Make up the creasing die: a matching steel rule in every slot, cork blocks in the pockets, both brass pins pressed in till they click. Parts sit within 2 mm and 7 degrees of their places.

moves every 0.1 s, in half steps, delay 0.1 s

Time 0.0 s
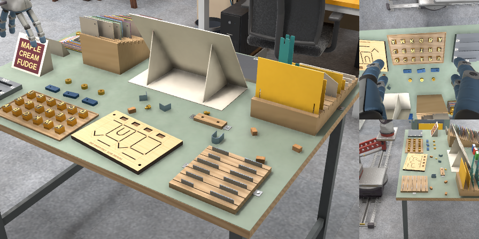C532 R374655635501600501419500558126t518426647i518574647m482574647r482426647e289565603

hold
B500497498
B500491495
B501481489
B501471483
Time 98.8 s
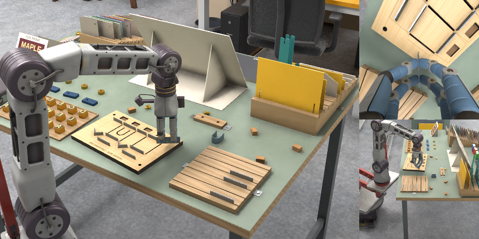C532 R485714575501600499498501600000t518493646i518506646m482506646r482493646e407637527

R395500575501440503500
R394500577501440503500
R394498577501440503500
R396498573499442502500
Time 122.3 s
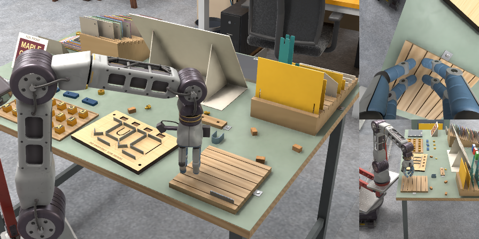C532 R506716537499600501516499599010t518487646i518513647m482513646r482487647e415638525

R578500406498554499500
R559502430498540499500
R537502457497526496500
R518502480
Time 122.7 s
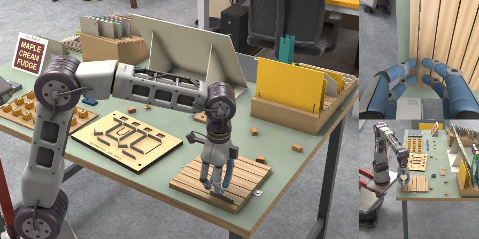C532 R522716517499600501551500586010t518487646i518513647m482513646r482487647e430641522

hold
R500500500500500500500
hold
hold
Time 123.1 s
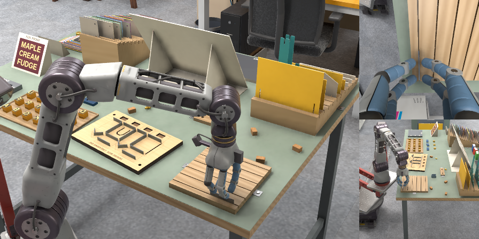C532 R525716515500600500556500583010t518487646i518513647m482513646r482487647e431641521

hold
hold
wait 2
R499508502
R499516502499502502500
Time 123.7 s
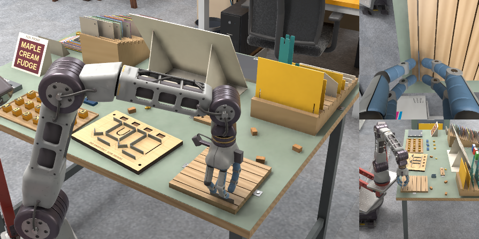C532 R525716515500600500556500583010t518487646i518513647m482513646r482487647e431641521

R500522500
R500522500500500500500
R500516500
R500512500t500501500i500498500m500499500r500502500
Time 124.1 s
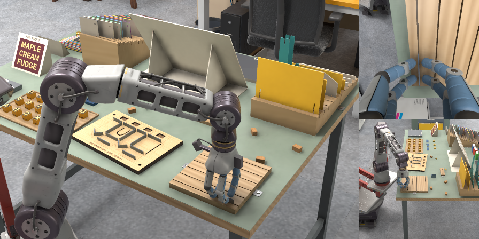C532 R524721515500600500556500583010t518487646i518513647m482513646r482487647e432641521

Rt500504500i500495500m500495500r500506500
Ri500495500
Rt500504500i500495500m500495500r500506500
Rt500504500i500495500m500495500r500505500
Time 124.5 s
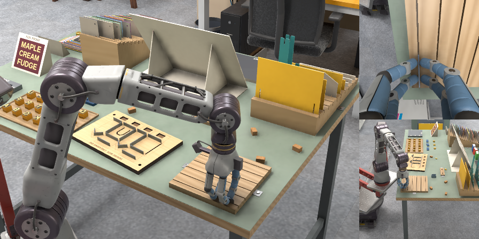C532 R525722515500600500556500583003t518490646i518509647m482509647r482492647e432642521

Rt500504501m500495500r500501500
Rt500501500i500498499m500498499r500503499
Rt500503498i500493496m500494497r500508496
Rt500507496i500488494m500489494r500514494
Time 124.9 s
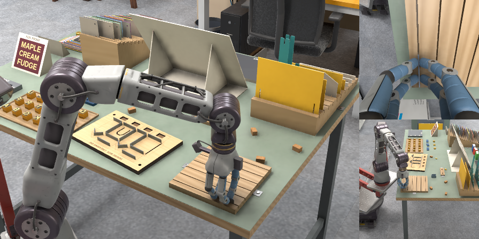C532 R525722515500600500556500583000t518492647i518507647m482508647r482492648e432642521

Rt500509495i500486493m500486493r500516492
R500498500m500487494r500515493
R500490500
R500480500
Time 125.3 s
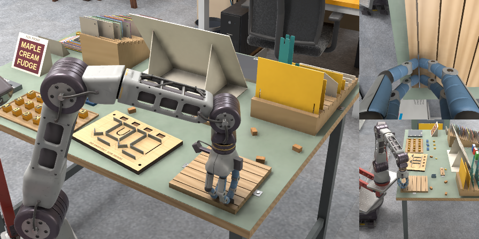C532 R525722515500600500556500583000t518493646i518506646m482507646r482493647e432642521

R500470500
R500468500
R500478500
hold
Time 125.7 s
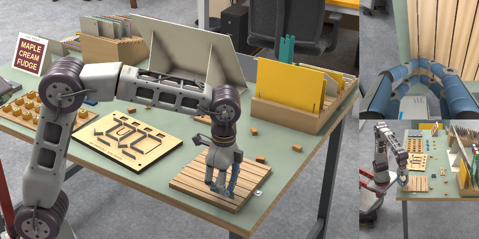C532 R524715515500600500556500583000t518493646i518506646m482507646r482494647e431641521

hold
hold
R491494513500490500500
R477488530500478500500
R453490561500460500500
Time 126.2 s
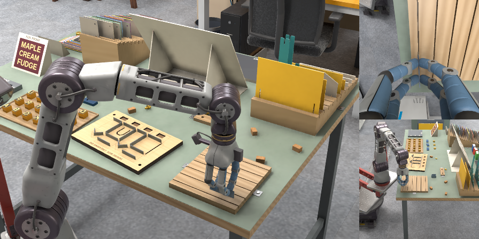C532 R524715516500600500554500584000t518493646i518506646m482507646r482494647e431641521

R433496584500444500500
R423498599502434501500
R419500602502430501500
R418500604502430501500
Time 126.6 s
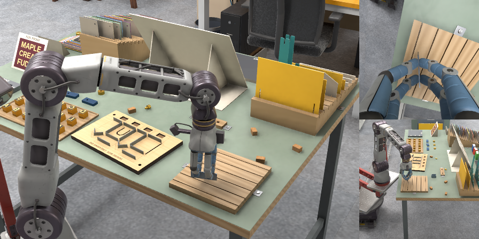C532 R511714532500600500519500598000t518493646i518506646m482507646r482494647e418638525

R418498604502430501500
R421500603502430501500
R421500603502430501500
R422500601504432502500
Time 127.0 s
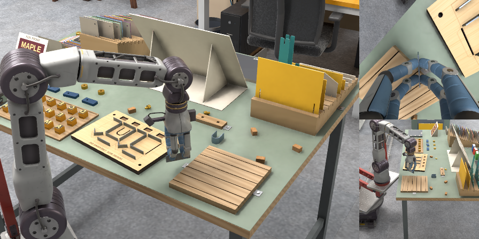C532 R493714554500600500467500595000t518493646i518506646m482507646r482494647e405637525

R426500594504436502500
R446512571502452501500
R466522545502470501500
R486516522
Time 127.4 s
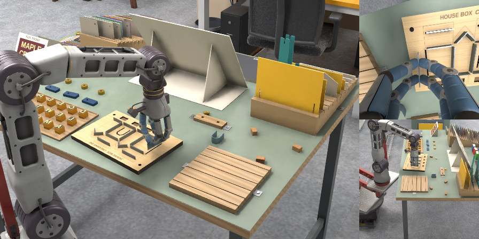C532 R478715573500600500429500571000t518493646i518506646m482507646r482494647e400636523

R496506507501496503500
R500500500
hold
hold
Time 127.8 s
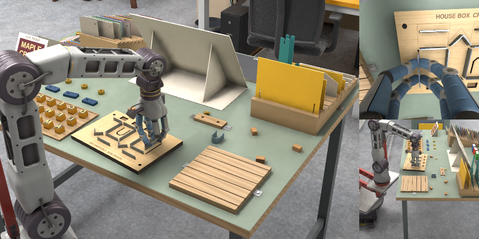C532 R476717576499600501425499566000t518493646i518506646m482507646r482494647e400636523

hold
R500502500
R502506501501502498500
R502510501
R502512501
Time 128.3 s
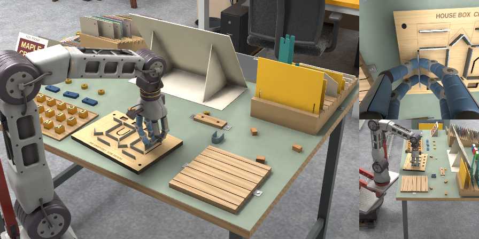C532 R476718576499600501426499567000t518493646i518506646m482507646r482494647e400636523

R500512500
R500512500
R500512500
R500512500
